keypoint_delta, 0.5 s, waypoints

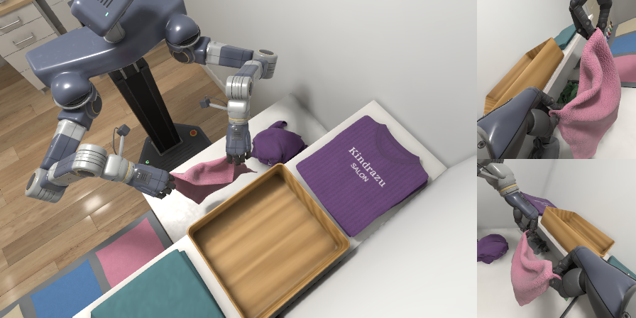R -212 843 267, 23 96 14, 92 -17 -34, 0, tips 15 39 124, 22 50 126, 3 48 126, -12 47 122, -28 49 109. L -20 892 362, -1 99 -14, 4 14 99, 0, tips 12 -51 119, 23 -58 126, 0 -54 126, -12 -48 121, -28 -50 109. Base. Camera 1286, 0 93 37, 100 0 0

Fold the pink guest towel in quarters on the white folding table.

R517469514469506466471509469t506543474i496474486m503486491r500500500l500500500 L503519501498499494497498494t509471481i496528487m504514493r500500500l500500500 B500500500
